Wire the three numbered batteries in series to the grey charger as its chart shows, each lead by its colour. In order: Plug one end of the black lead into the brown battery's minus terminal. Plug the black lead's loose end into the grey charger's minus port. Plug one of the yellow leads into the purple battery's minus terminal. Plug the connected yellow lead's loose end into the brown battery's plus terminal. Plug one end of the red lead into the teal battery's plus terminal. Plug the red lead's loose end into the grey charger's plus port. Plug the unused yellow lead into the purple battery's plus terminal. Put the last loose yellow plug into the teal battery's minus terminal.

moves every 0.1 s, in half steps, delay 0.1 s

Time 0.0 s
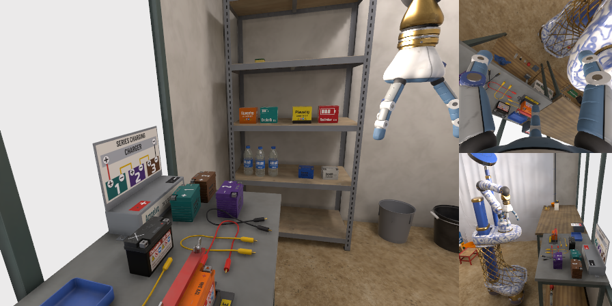C514 R587515365500600500496500400142t500418647i571541647m429541647e642447306

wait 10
B501498500
B502492500
B504483500
B506474500
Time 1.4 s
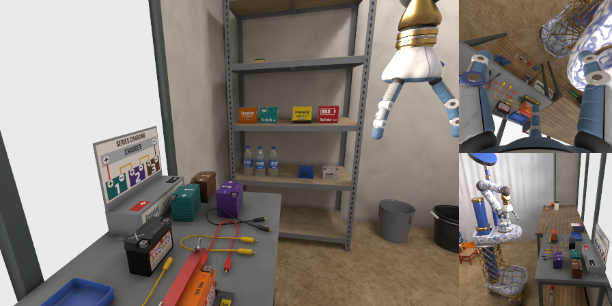C514 R586515366500600500496500400142t500418647i571541647m429541647e642447307

B509465500
B510458500
B512452501
B513447501
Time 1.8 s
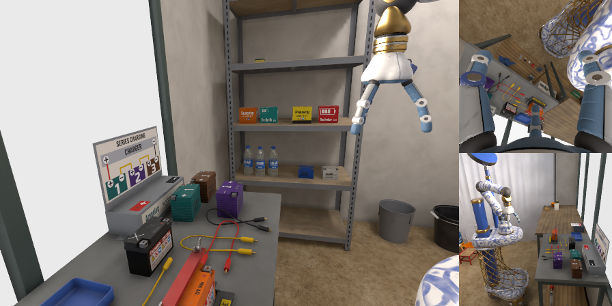C514 R583515382501600500496500400142t500418647i571541647m429541647e640447321

B514443500
B515440500
B516438500
B516437501
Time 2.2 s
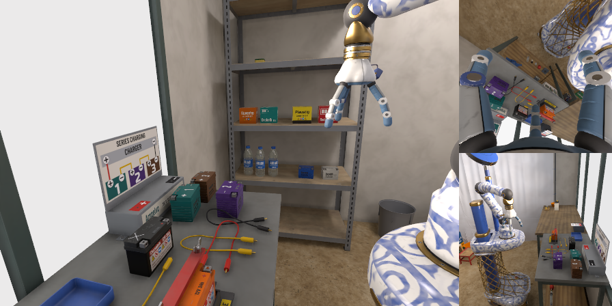C514 R578515406500600500496500400142t500418647i571541647m429541647e635447345

B515437500
B515439500
B514442500
B513447501
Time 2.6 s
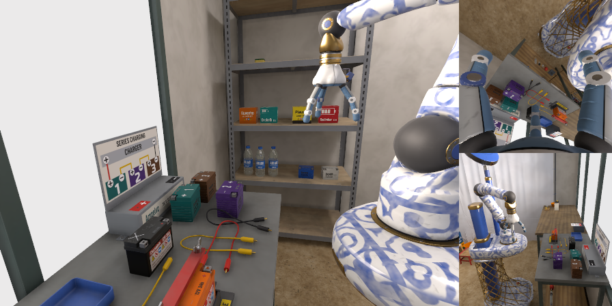C514 R573515433500600500496500400142t500418647i571541647m429541647e629447371

B512452501
B510459500
B508467500
B506475500
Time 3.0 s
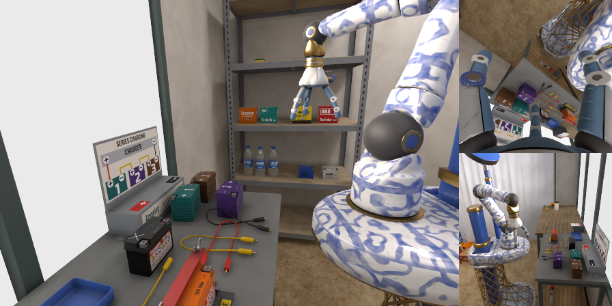C514 R569515452501600500496500400142t500418647i571541647m429541647e625447391

B504484500
B502492500
hold
hold
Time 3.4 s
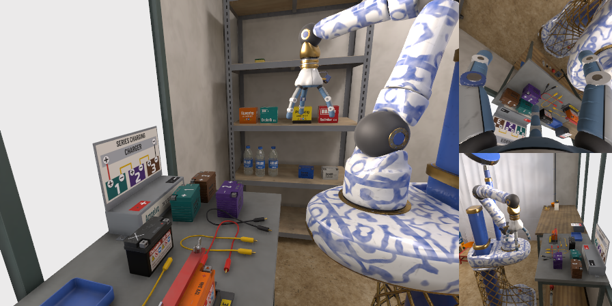C514 R567515458501600500496500400142t500418647i571541647m429541647e624447399

hold
hold
R497498497500508500500t500504500i496498500m504498500
R495496494500518500500t500510500i492495500m508495500
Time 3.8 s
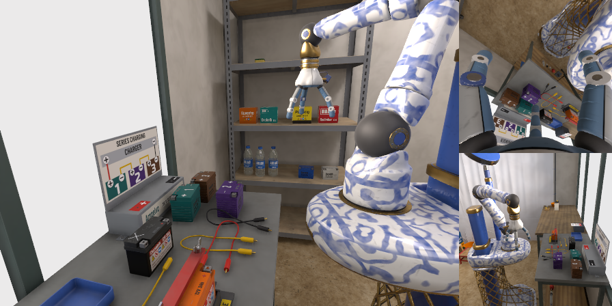C514 R567515458500600500496500400142t500418647i571541647m429541647e624447399

R491496489500530500500t500512500i490494500m510494500
R489498486500540500500t500510500i491495500m509495500
R484500477499552498500t500507500i491495500m509495500
R480500473499562498500t500506500i491495500m509495500
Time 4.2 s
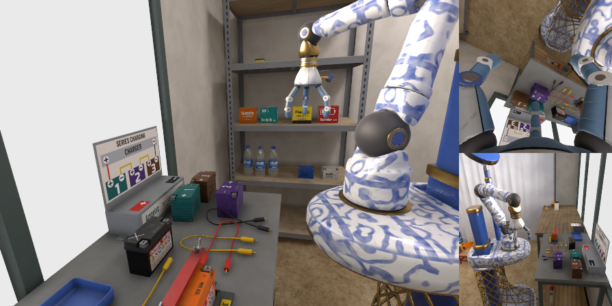C514 R565514455500600500472500404121t500432647i559534647m441534647e621445396

R476502468502566499500t500505500i491495500m509495500
R475504466502566499500t500506500i491495500m509495500
R475506464500568500500t500507500i491495500m509495500
R472508463500566500500t500508500i491494500m509495500
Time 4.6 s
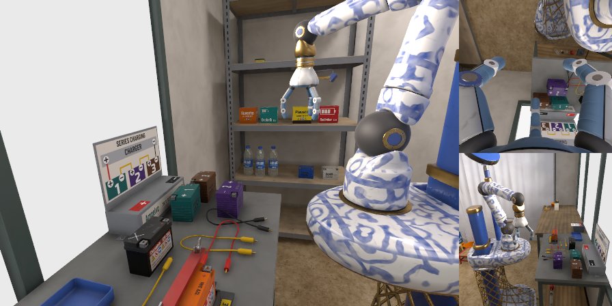C514 R561515449502600501436502423102t500438647i550529647m450529647e616443390

R471510462500566500500t500508500i490494499m510494499
R471512462500566500500t500508499i490494495m510494495
R471514462500566500500t500508500i490494491m510494491
R471516462500566500500t500508500i489494487m510494487
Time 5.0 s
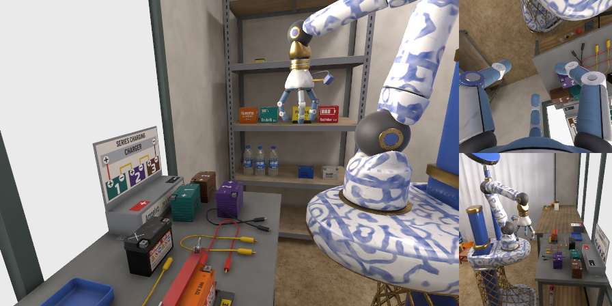C514 R554517440502600501406503467074t500449647i536521644m464521644e613441386

R468518459500566500500t500510495i490495490m510494490
R470520457500566500500t500512490i490495494m510494494
R471522459500566500500t500512488i491495498m510495498
R470526460500566500500t500512490i495497499m505497499
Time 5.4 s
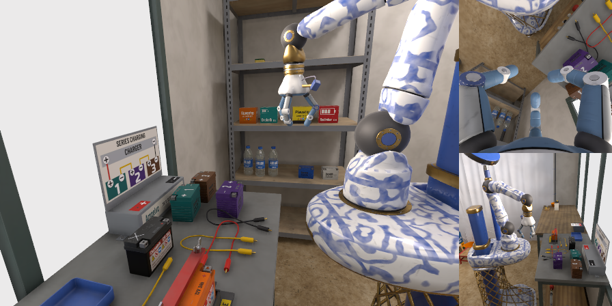C514 R549521433503600501400503508050t500460642i525515633m474515633e610441384

R468528459500566500500t500509495i496497500m504498500
R470530460500564500500t500507498
R468534459500566500500t500505499
R470538460503564500500t500505500
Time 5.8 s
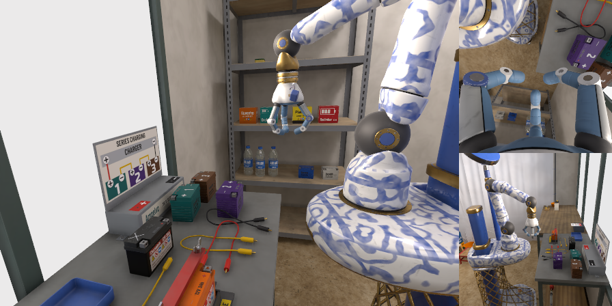C514 R542528423504600500418503558031t500473633i519511633m481511633e605440382

R471540459503564500500t500504500
R471542459503564500500t500503500
R471546462500564500500
R471550462500562500500
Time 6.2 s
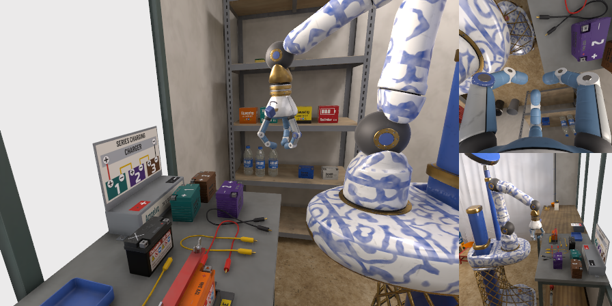C514 R535536415505600500453502588027t500478633i519511633m481511633e600439382

R472552463503560500500
R472556463503562500500
R473560465501562502500
R475562466501560502500
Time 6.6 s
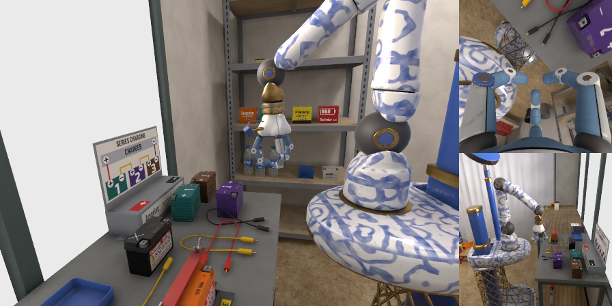C514 R529548407506600500496500600027t500478632i519511633m481511633e590438385

R476566468503558500500
R477568469503556500500
R481566474503552500500
R485560479501546502500
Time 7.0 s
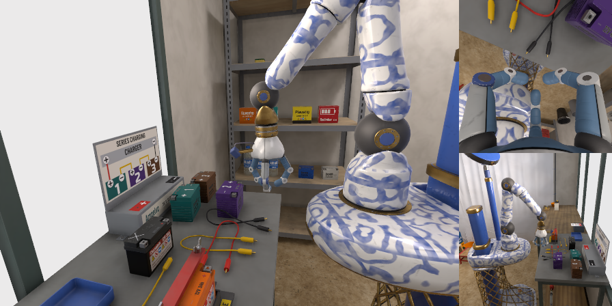C514 R525560401506600500531498595027t500478632i519511633m481511633e576439389

R488552482501530502500
R491540489500516500500
R495530494
R497522497
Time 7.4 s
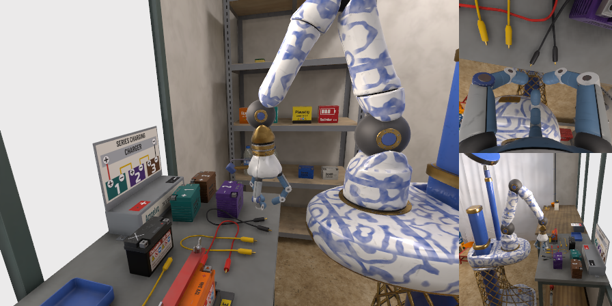C514 R522572397506600499553497585027t500478632i519511633m481511633e564442392

R500512497
hold
hold
hold
R495510504
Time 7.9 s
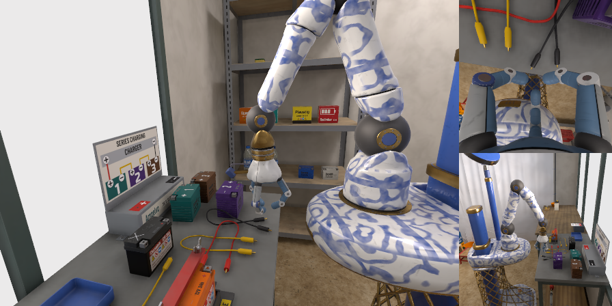C514 R522575397506600499553497585027t500478632i519511633m481511633e561443392

R491522505500498500500
R489534506501496502500
R489542506501494502500
R492546506500494500500
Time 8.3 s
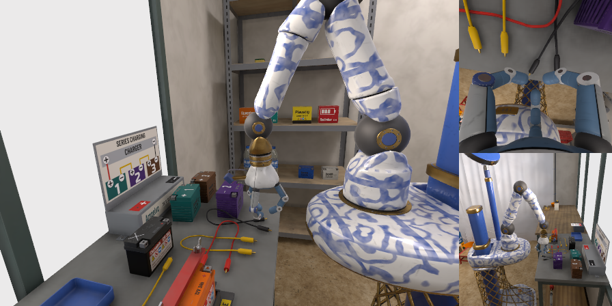C514 R520580398506600500552497586027t500478632i519511633m481511633e556445393

R494546505500496500500
R497540503
R500530500
R501522502
